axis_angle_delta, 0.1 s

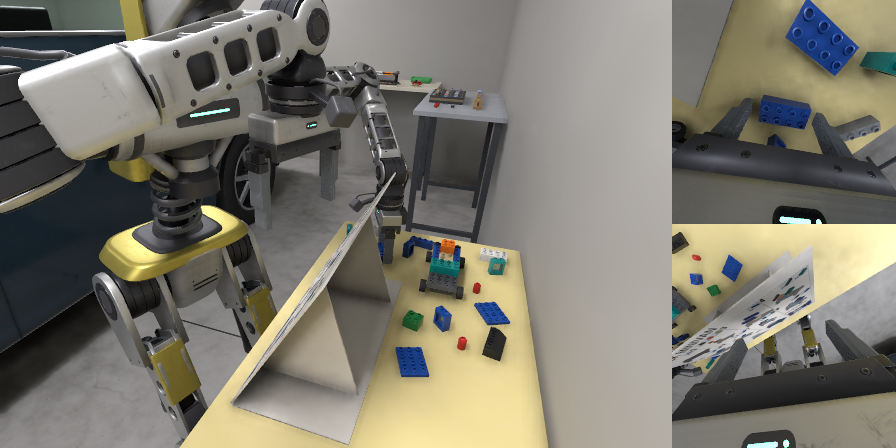R 340 -36 321, 0 0 -100, 0 -100 0, 110. L 230 389 21, 0 0 -100, -66 75 0, 84. Base. Camera 670 -374 532, -55 70 -45, 78 63 3

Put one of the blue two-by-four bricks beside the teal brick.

right position: 0.0 0.0 0.0
left position: 0.0 0.0 -0.2; rotation: 0.24 -0.62 0.75 0.1
base: 0.0 0.0 0.0
